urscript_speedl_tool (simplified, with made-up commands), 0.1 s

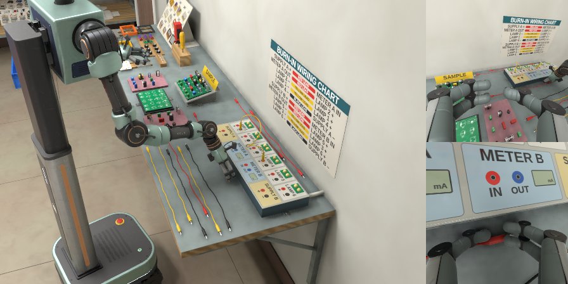R 74 1186 1391, 44 88 -19, 18 -29 -94, 19, tips 0 -18 129, 12 17 130, -12 17 130. L -296 874 1846, 94 33 -1, -1 0 -100, 18, tips 0 18 130, 12 -17 130, -12 -17 130. Base. Camera 1197, 0 59 81, 100 0 0

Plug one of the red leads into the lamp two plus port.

right: speedl(in_tool([-0.075, 0.012, -0.030, 0.00, 0.00, 0.00]), a=5)
right: rq_move(218)
right: set_thumb([0.000, 0.000, 0.000])
right: set_index([0.000, 0.000, 0.000])
right: set_middle([0.000, 0.000, 0.000])
left: speedl(in_tool([0.000, 0.000, 0.000, 0.00, 0.00, 0.00]), a=5)
left: rq_move(218)
left: set_thumb([0.000, 0.000, 0.000])
left: set_index([0.000, 0.000, 0.000])
left: set_middle([0.000, 0.000, 0.000])
set_base([0.000, 0.000, 0.00])
